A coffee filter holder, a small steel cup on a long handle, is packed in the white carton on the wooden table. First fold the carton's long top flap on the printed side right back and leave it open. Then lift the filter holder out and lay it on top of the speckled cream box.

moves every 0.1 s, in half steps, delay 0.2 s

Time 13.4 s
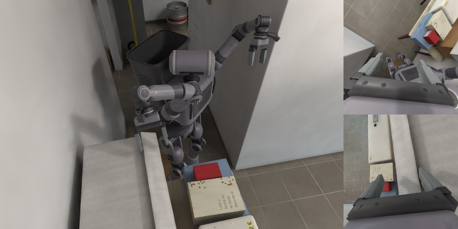C547 R479690386520581445403508477094e519680455 L611692520494593463420474447094e605685597

R527472507
R533474508
R539482509e511498523
R545494511e516498535
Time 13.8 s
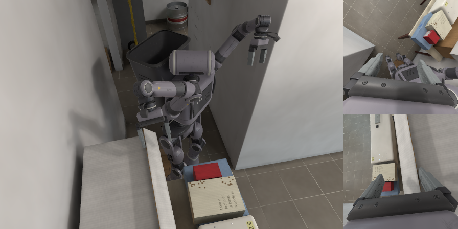C547 R482685387520581445403508476094e519679456 L611692520494593463420474447094e605685597

R552504513
R556510514500500498500
R554514513
R549516512
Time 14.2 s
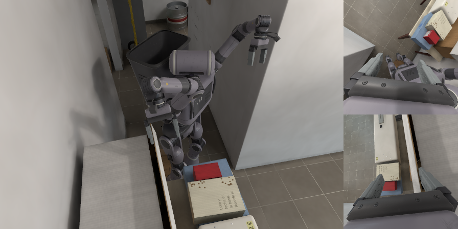C547 R490683389520581445403508476094e523680462 L611692520494593463420473447094e605685597

R541518510
R533520508
R519512505
R503500503500500500500
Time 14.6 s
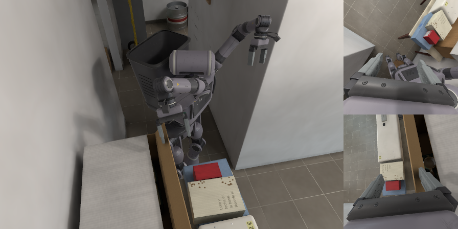C547 R502686392521581445403509477094e530684466 L611692520494593463420474447094e605685597

R482484508499500506500
R461470515501500513500
R445462524501502521500
R435462530501502529500
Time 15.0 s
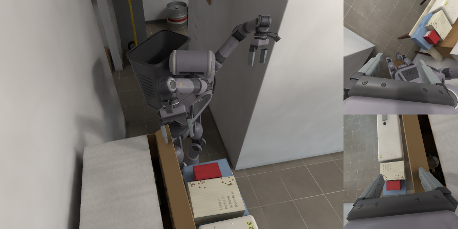C547 R503686393519581444403507476094e532684467 L611692520494593463420473447094e605685597

R437470532502504535500
R442480529501504537500
R445488522501504539500
R447494514503502540500
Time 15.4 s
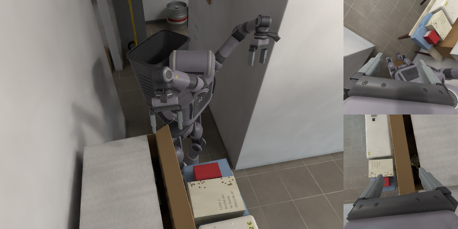C547 R490679399503584445403488478094e528681466 L611692520494593463420473447094e605685597

R448504502503504538500
R449512492501504537500
R451518482501504537500
R456520477502504533500
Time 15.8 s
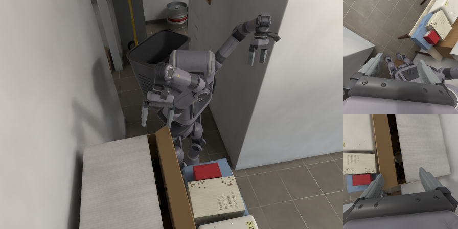C547 R479678402478581446410462479094e530683465 L611692521494593463420473447094e605685597

R464518479500502527500
R475514484500502518500
R487506493500502510500
hold
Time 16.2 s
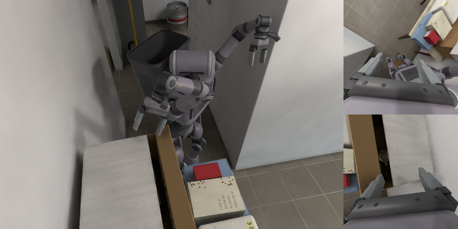C547 R470682397459574447421442481094e534688462 L611692520494593463420473447094e605685597

hold
R500500500500500500500
R498504500
R491518494500502500500
R484534488
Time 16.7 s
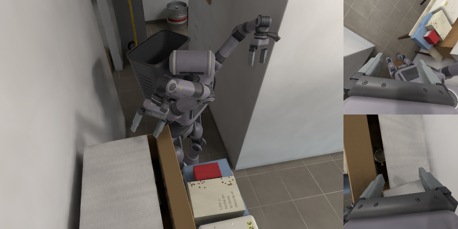C547 R468682397455572448423439481094e535689461 L611692520494593463420473447094e605685597

R481542485500504500500
R480540487
R480534491
R479528495
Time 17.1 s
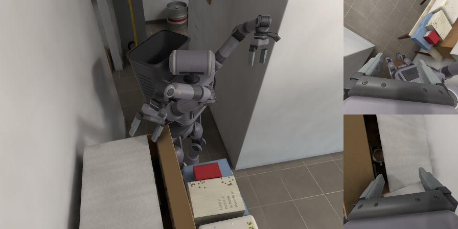C547 R465688395454572448423439483094e537691459 L611692520494593463420473447094e605685597

R478516497500500502500
R483502496499500506500
R490482498497500512500
R492462498496502517500
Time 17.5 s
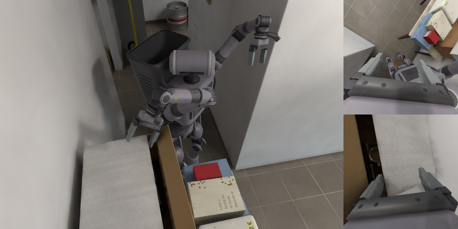C547 R461694393454572449423438483094e537692458 L611692520494593463420473447094e605685597

R492444500494502525500
R496432501494502534500
R500426500493502539500
R502426500491500539500
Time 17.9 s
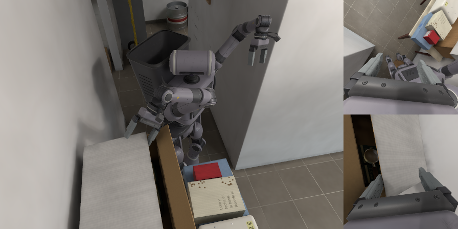C547 R460688393446565447430430485094e538693457 L611692520494593463420473447094e605685597

R500428500489500538500
R494426501487500536500
R478420497479498526500
R460416495470494513500
